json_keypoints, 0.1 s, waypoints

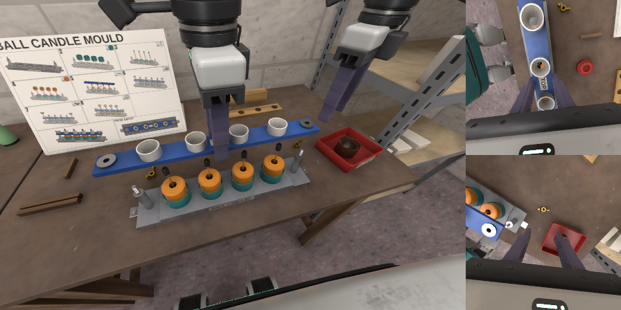R 437 -313 952, 0 0 -100, 49 -87 0, 58. L 370 -31 955, 0 1 -100, 100 9 0, 40. Base. Camera 148 -15 1171, 66 -13 -74, -19 -98 0
{"right": {"points": [436.1, -313.5, 1072.2, 417.5, -279.4, 952.2, 455.7, -346.9, 952.2]}, "left": {"points": [371.1, -31.6, 1074.5, 400.2, -28.1, 954.4, 340.8, -33.2, 954.7]}, "base": [0.0, 0.0, 0.000]}

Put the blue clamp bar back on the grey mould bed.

{"right": {"points": [435.4, -313.2, 1072.0, 416.9, -279.9, 951.8, 455.7, -347.1, 952.3]}, "left": {"points": [363.2, -44.3, 1049.5, 387.4, -42.4, 929.4, 338.0, -46.4, 929.6]}}
